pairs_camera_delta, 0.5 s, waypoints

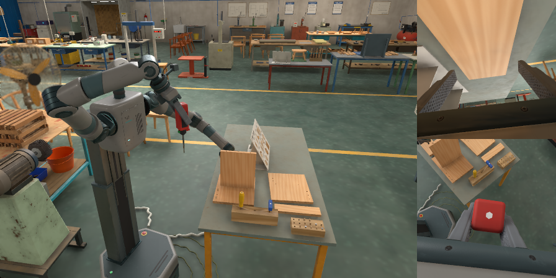R -96 -80 1164, 44 66 61, 53 37 -77, 42. L 178 158 2328, 12 33 94, -99 -6 15, 128. Base. Camera 1220, -1 -90 -44

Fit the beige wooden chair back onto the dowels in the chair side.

R: position x=-1 y=-1 z=+0 rotation rx=+0.1 ry=+0.0 rz=+0.0 grip=-10 | L: position x=+5 y=+13 z=+5 rotation rx=+0.0 ry=+0.9 rz=+0.1 grip=+1 | base forward=+0 left=+0 turn_left=+0.0
